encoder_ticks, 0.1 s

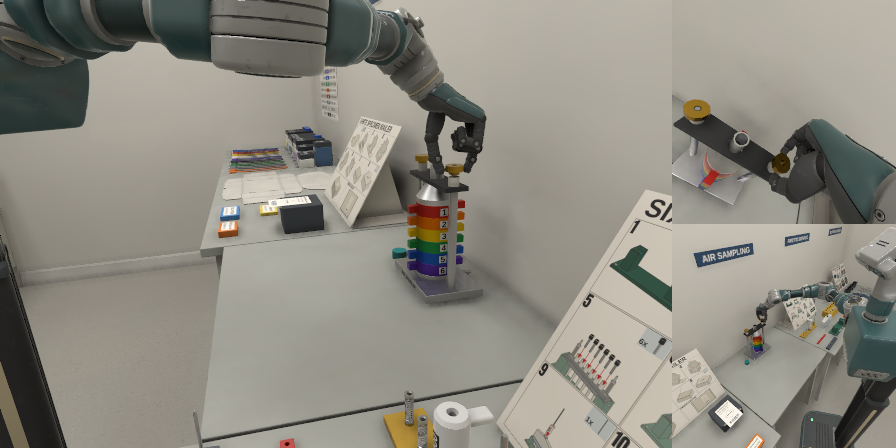R joints 67 70 -70 101 49 -70 63, 577 -370 243, 0 0 -100, 89 -45 0, 19, tips 16 23 124, 15 70 125, 6 45 69, -10 42 62, -21 41 56. Torso joints 751. Base. Camera -11 -833 388, 56 77 -31, 80 -60 -5
2810,2842,1247,3202,2609,1249,2763,19,16,23,124,15,70,125,6,45,69,-10,42,62,-21,41,56,751,0,0,2048

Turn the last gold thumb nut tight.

2811,2842,1248,3201,2609,1248,2763,13,-2,29,124,31,65,125,6,45,69,-10,42,63,-21,41,56,751,0,0,2048
